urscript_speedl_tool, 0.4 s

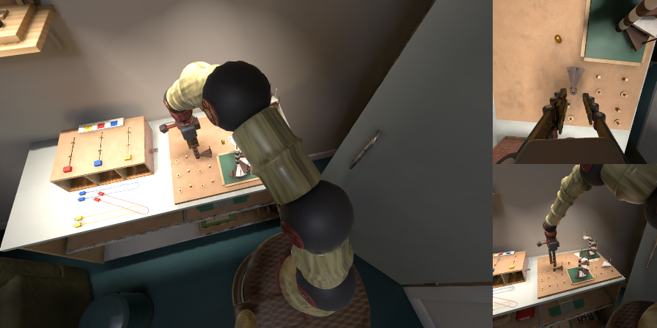R -219 777 529, 0 100 0, 38 0 -93, 34. Camera 876, 0 86 50, 100 0 0

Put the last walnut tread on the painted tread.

speedl(in_tool([-0.001, -0.004, 0.106, 0.00, 0.00, 0.00]), a=5)
rq_move(189)
